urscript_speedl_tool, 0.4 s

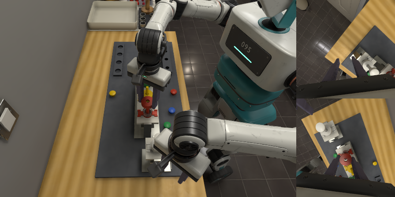R 9 559 419, 0 100 0, -86 0 51, 46. L 85 582 176, 0 100 0, -76 0 65, 50. Base. Camera 777, 1 79 61, 100 -2 0

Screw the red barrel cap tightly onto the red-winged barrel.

speedl(in_tool([-0.001, 0.000, 0.074, 0.00, 0.00, 0.00]), a=5) # right
rq_move(173) # right
speedl(in_tool([0.000, 0.000, 0.000, 0.00, 0.00, 0.00]), a=5) # left
rq_move(155) # left
set_base([0.000, 0.000, 0.000])
